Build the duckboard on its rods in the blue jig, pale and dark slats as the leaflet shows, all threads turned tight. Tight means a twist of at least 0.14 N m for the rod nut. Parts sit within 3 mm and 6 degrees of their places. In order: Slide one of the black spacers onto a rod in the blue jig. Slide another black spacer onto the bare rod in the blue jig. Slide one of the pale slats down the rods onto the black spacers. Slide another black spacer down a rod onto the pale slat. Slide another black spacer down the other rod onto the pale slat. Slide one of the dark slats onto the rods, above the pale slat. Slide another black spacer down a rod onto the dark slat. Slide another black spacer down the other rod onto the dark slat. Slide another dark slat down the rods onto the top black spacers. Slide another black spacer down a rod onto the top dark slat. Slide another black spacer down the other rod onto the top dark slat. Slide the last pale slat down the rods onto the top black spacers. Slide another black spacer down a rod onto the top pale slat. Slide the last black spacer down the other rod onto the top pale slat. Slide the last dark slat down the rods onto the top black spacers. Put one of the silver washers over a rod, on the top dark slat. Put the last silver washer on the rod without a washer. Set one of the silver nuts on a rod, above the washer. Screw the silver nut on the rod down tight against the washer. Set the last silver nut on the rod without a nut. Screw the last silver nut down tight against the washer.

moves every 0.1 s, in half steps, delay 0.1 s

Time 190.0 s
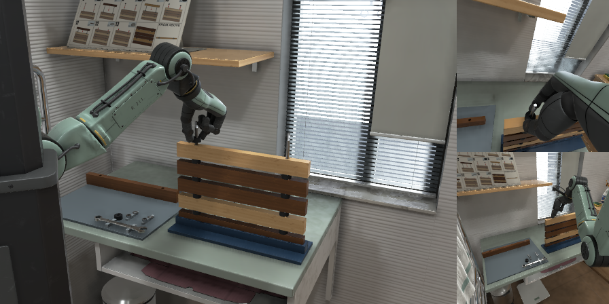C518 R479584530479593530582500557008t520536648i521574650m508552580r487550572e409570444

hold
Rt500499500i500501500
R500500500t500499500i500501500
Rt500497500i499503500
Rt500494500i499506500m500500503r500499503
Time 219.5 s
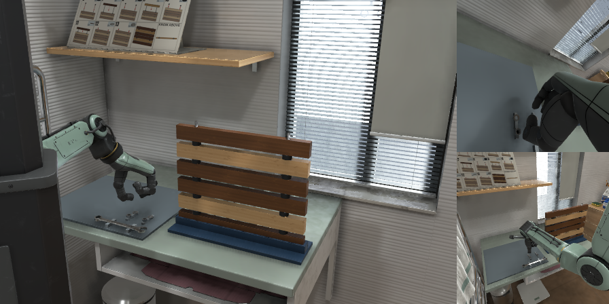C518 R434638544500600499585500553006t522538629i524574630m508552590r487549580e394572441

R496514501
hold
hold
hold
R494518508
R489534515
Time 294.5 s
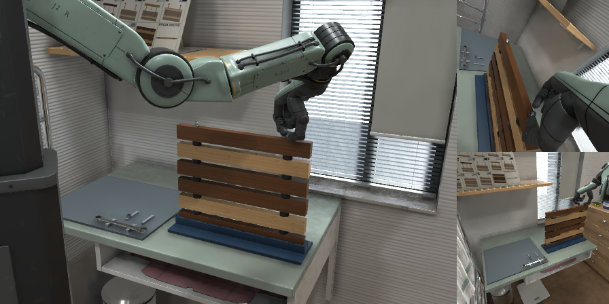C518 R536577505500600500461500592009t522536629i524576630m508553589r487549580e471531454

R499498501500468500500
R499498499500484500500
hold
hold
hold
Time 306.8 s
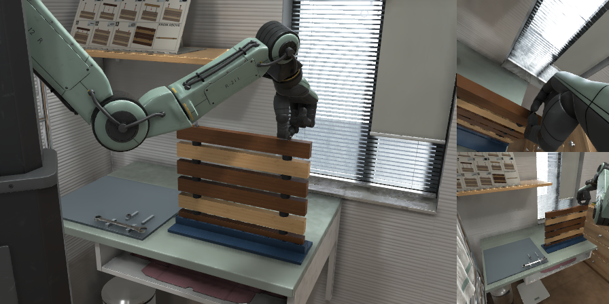C518 R536577504500600500558500582001t521541629i524567632m508554578r487551569e448553450

R501502499499534499500
R501502499500534500500
R500502497500532500500
R500502497499530499500
R501502499499528499500
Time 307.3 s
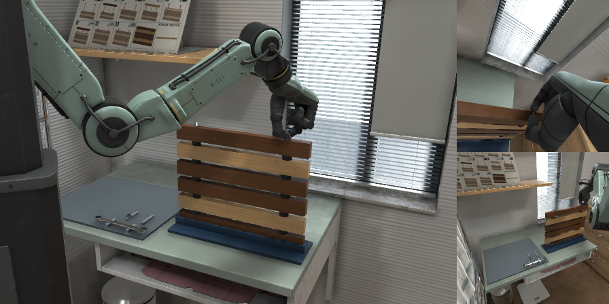C518 R536577504500600500581500559001t520541629i525567632m508554577r487551567e442557452

R501502499500518500500
hold
hold
Rt505514493i503485491m500500499
Rt502505498i501495497
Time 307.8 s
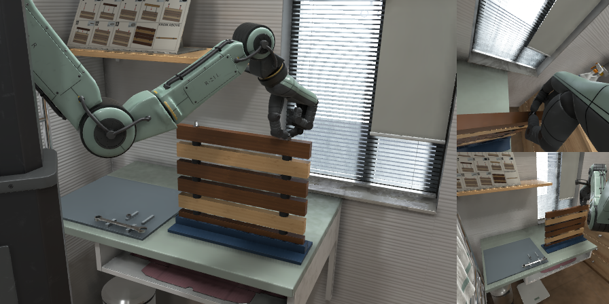C518 R536577504500600500586500550001t519541629i525567632m508554577r487551567e442557453

Rt500499500i501500500m500500501
Ri500501500m500500501
Rt500499500i500502500
Rt500498500
Rt500496500i500504500
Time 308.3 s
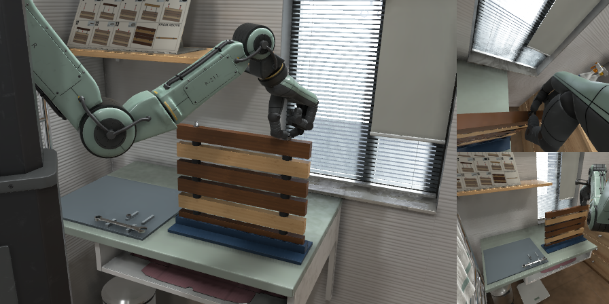C518 R536577503500600500587500550003t519539629i525568632m508554577r487551567e442557453

Rt501494500i499508499m500499503r500499503
Rt502495500i499508499m500498508r500497507
Rt502499500i499505499m500498509r500497508
Rt502502500m500500507r500499507
Rm500500505r500500505
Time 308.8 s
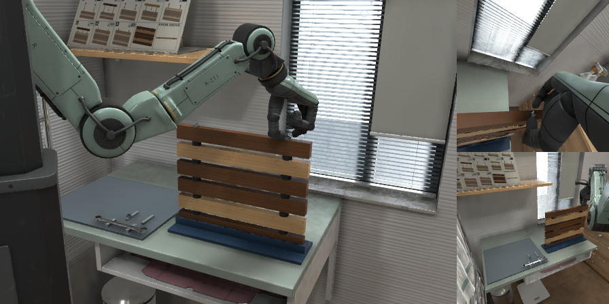C518 R536577503500600500587500550011t521534629i524577631m508552584r487548574e442557453

Rr500500504
Ri500499500m500500502
hold
R500500500500498500500
R500500500500486500500
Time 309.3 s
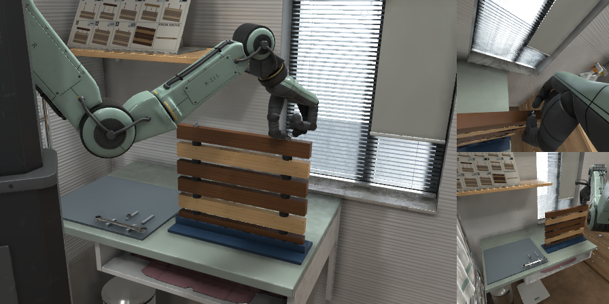C518 R536577503500600500586500550009t522536629i524577631m508552589r487548580e442557453

R500500500500474500500
R500500500500470500500
R500502500500472500500
R500500500501482501500
hold
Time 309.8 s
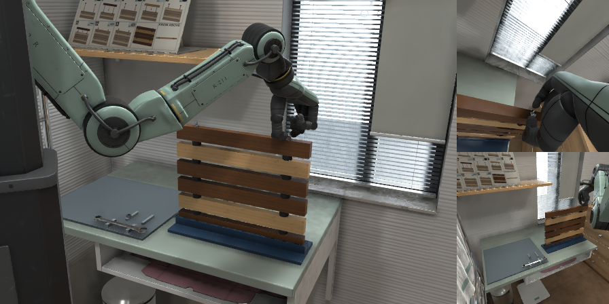C518 R536577504500600500572500569009t522536629i524576631m508552589r487548580e445555451

R500498500501500499500
hold
hold
Rt500501500i500498500
R500502500t500504500i500495500
R499502499
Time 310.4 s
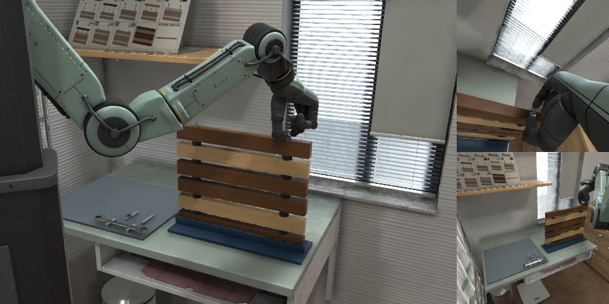C518 R536577504500600500572500569009t522536629i524576631m508552589r487548580e444556451

Ri501495500
Rt500502500i501495500
Ri501495500
Rt500503500i500495500
Rt500502498i500497498
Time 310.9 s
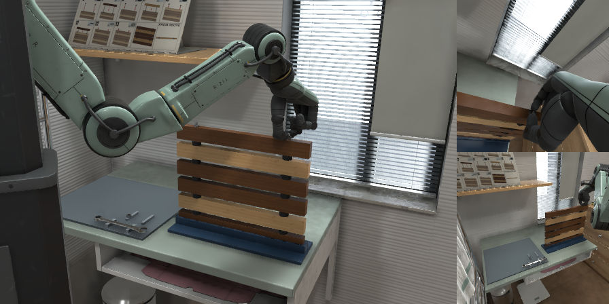C518 R536577503500600500572499569001t522541629i525568631m508552589r487548580e444556451

R500500500t501509495i501491494m500500497r500500497
Rt502516491i503486490m500500496r500500496
Rt502517491i503484490
Rt503518491i504482489m500500496r500500496
Rt502518491m500500496
Rm500500496r500500497
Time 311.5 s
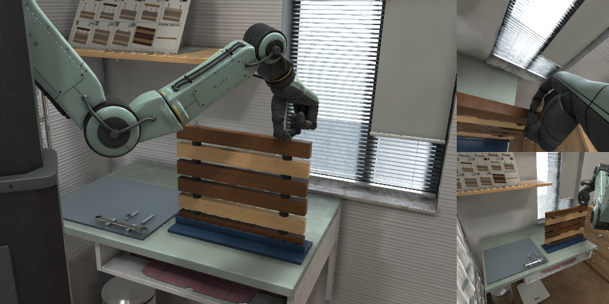C518 R536577503500600500572499569000t523542628i526568631m508552585r487548575e444556451

Rm500500496r500501497
hold
R501500499499502501500m500500496r500501497
R501500499500508500500
R501500499500514500500m500501497r500501497
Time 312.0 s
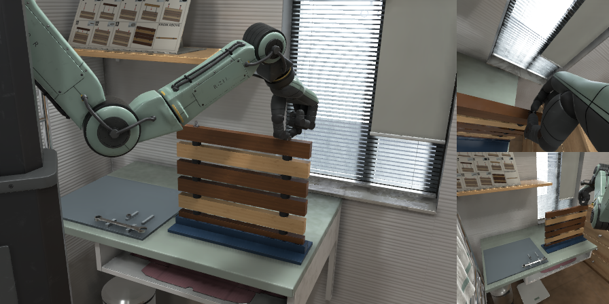C518 R536577504500600500573500568000t521542629i524568631m508552578r487550570e444556451

R501500499500510500500
hold
Rr500502499
hold
hold
hold
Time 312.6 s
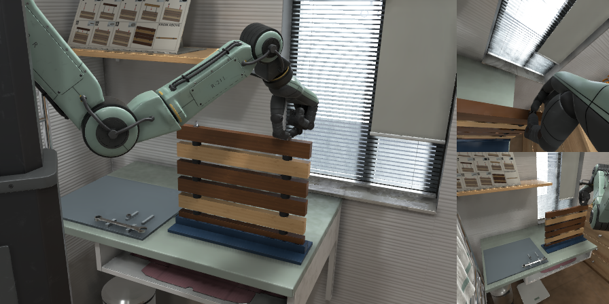C518 R536577504500600500577500564000t521542629i524568631m508553576r487552567e444556451

hold
hold
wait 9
R500500500500504500500
R499500499500516500500
R500500497500526500500
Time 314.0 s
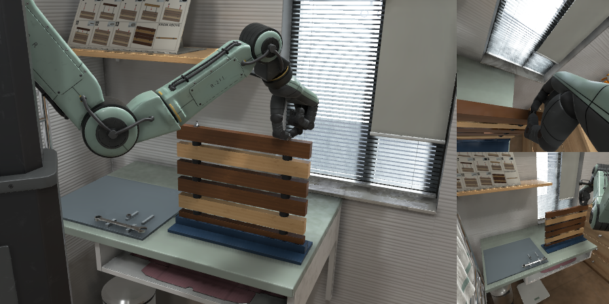C518 R536577503500600500579500562000t521542629i524568631m508553576r487552567e443556451

R500502497500532500500
R499502499500532500500
R500502500500532500500
R500502500500532500500
R499502499497532500500
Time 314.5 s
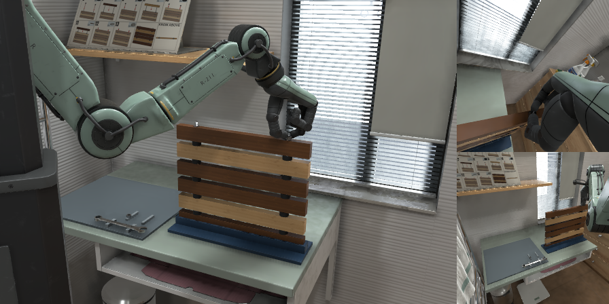C518 R536577503500600501593500536000t521542629i524568632m508553576r487552567e440558453

R500502497497532500500
R500502500500532500500
R500502500500530500500
R499502499500530500500t508518491m500501500
R499502499500528500500
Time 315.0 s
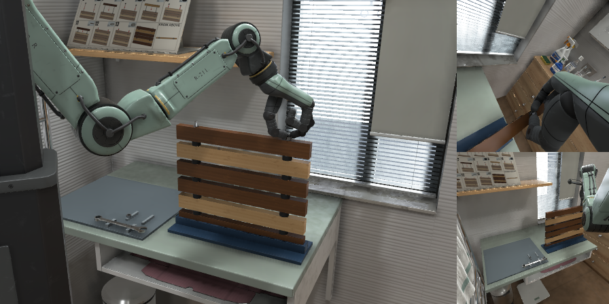C518 R536577503500600500600500505001t518541629i524568632m508554576r487552567e438557458

R500502500499516501500
hold
hold
hold
Rt507515493i503485491
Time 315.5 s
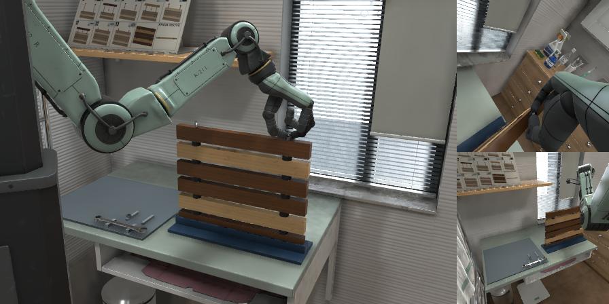C518 R536577503500600500600500498001t518541629i524568632m508554576r487552567e439557459

Rt503506498i501494497
Rt499500500i499500500
Rt498499500i498501500
Rt499498500i499502500
hold
